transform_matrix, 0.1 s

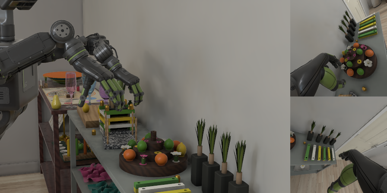R 433 -453 318, 0 0 -100, 98 -22 0, 96, tips 15 -12 123, 21 106 124, 4 106 125, -13 107 122, -28 104 102. L 487 40 222, 13 6 -99, -87 49 -8, 46, tips 15 -16 124, 24 -77 125, 6 -77 125, -10 -40 66, -21 -39 60. Base. Camera 584 -1655 580, -2 98 -19, 100 2 1
right matrix: 0.219 0.976 0.000 0.433 0.976 -0.219 0.004 -0.453 0.004 -0.001 -1.000 0.318; gripper: 0.096; thumb: 0.015 -0.012 0.123; index: 0.021 0.106 0.124; middle: 0.004 0.106 0.125; ring: -0.013 0.107 0.122; little: -0.028 0.104 0.102
left matrix: -0.480 -0.867 0.132 0.487 -0.869 0.490 0.062 0.040 -0.119 -0.085 -0.989 0.222; gripper: 0.046; thumb: 0.015 -0.016 0.124; index: 0.024 -0.077 0.125; middle: 0.006 -0.077 0.125; ring: -0.010 -0.040 0.066; little: -0.021 -0.039 0.060
base: 0.000 0.000 0.000

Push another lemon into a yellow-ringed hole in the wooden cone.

right matrix: 0.219 0.976 0.000 0.433 0.976 -0.219 0.002 -0.453 0.002 0.000 -1.000 0.318
left matrix: -0.442 -0.889 0.120 0.469 -0.889 0.452 0.068 0.089 -0.115 -0.076 -0.990 0.235
